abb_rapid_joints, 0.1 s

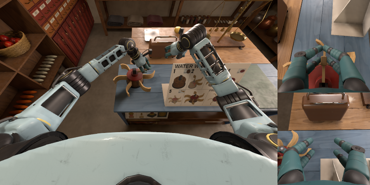R joints 44 35 -35 103 34 -90 126, 601 -210 229, 57 1 -82, 0 -100 0, 52, tips 19 -34 131, 19 34 131, -19 35 131, -19 -34 131. L joints 61 10 -63 63 -102 69 -134, 562 -62 140, 5 -55 -83, -100 -8 0, 0, tips 19 4 130, 19 -9 130, -19 -14 131, -19 15 131. Torso joints 691. Base. Camera 119 -1 632, 46 0 -89, 0 -100 0
T_ROB_R: MoveAbsJ [44.3,34.7,-35.5,103.1,33.8,-89.8,126.4], vmax, fine, tool0;
T_ROB_R: g_MoveTo 52.0;
T_ROB_R: Set_thumb [18.5,-34.3,131.4];
T_ROB_R: Set_index [18.6,33.8,130.6];
T_ROB_R: Set_middle [-18.6,35.0,131.5];
T_ROB_R: Set_ring [-18.6,-33.6,131.1];
T_ROB_L: MoveAbsJ [61.3,10.0,-63.0,63.2,-102.4,68.9,-133.9], vmax, fine, tool0;
T_ROB_L: g_MoveTo 0.0;
T_ROB_L: Set_thumb [18.8,4.2,130.2];
T_ROB_L: Set_index [18.6,-9.0,130.1];
T_ROB_L: Set_middle [-18.6,-13.8,131.2];
T_ROB_L: Set_ring [-18.6,14.5,131.0];
Set_torso [691.0];
Set_base [0.0,0.0,0.0];

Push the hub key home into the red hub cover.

T_ROB_R: g_MoveTo 52.5;
T_ROB_R: Set_index [18.6,34.3,130.6];
T_ROB_R: Set_middle [-18.6,34.6,131.5];
T_ROB_R: Set_ring [-18.6,-32.8,131.1];
T_ROB_L: MoveAbsJ [60.6,11.2,-62.7,64.2,-102.0,68.7,-134.4], vmax, fine, tool0;
T_ROB_L: Set_thumb [18.8,1.4,129.2];
T_ROB_L: Set_index [18.6,-5.4,128.6];
T_ROB_L: Set_middle [-18.6,-8.4,129.2];
T_ROB_L: Set_ring [-18.6,9.1,129.1];
Set_base [0.0,0.1,0.0];
